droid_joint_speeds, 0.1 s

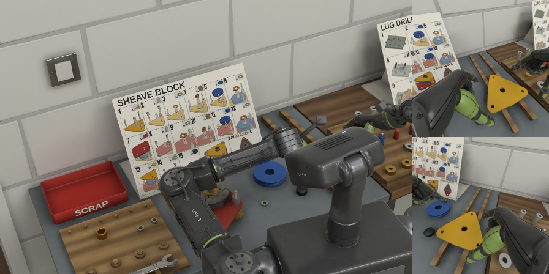R joints 90 77 -77 106 -75 57 -151, 478 -273 89, -7 51 -86, 99 15 1, 69, tips 15 -10 124, 15 104 124, 6 44 74, -10 40 66, -22 39 60. L joints 90 13 -74 108 53 -83 106, 458 -122 106, 4 -52 -85, -100 -6 -1, 69, tips 15 10 123, 15 -103 125, 7 -44 74, -10 -41 66, -22 -39 59. Torso joints 302. Base. Camera -752 471 1178, 78 -19 -60, -28 -96 -5

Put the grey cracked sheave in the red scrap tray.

[0.00, 0.00, 0.00, 0.00, 0.00, 0.00, 0.00, 0.28, 0.000, 0.000, 0.000, 0.000, 0.000, 0.000, 0.000, 0.000, 0.000, 0.000, 0.000, 0.000, 0.000, 0.000, 0.000, -0.01, 0.03, 0.01, 0.00, 0.01, 0.01, -0.02, 0.28, 0.000, 0.000, 0.000, 0.000, 0.000, 0.000, 0.000, 0.000, 0.000, 0.000, 0.000, 0.000, 0.000, 0.000, 0.000, 0.000, 0.000, 0.000, 0.00]
